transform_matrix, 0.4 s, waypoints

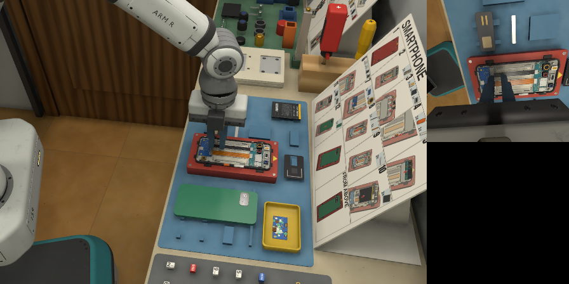R 569 8 46, 0 0 -100, 94 -33 0, 12. Base. Camera 428 -581 681, 15 67 -72, 98 -20 2
matrix: 0.328 0.945 0.000 0.569 0.945 -0.328 -0.001 0.008 -0.001 0.000 -1.000 0.046; gripper: 0.012
base: 0.000 0.000 0.000

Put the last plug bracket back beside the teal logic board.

matrix: 0.328 0.944 0.032 0.592 0.945 -0.328 -0.007 0.027 0.003 0.033 -0.999 0.055
